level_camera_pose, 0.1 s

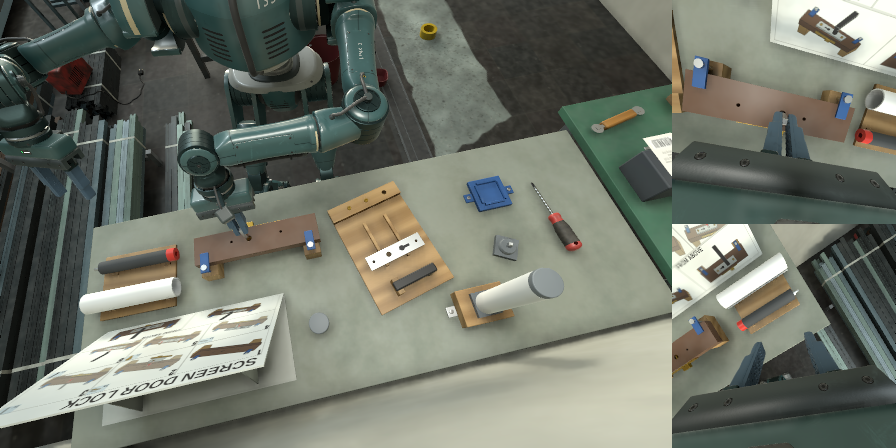R -559 527 301, -5 93 -37, -99 0 12, 56. L -234 614 248, 6 96 -27, -98 0 -22, 7. Base. Camera 740, -3 92 38, 100 3 0
R360632325495593463401500512056 L442654312506596473402500478007 B500500500

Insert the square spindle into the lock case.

L442655312507595471402500478000
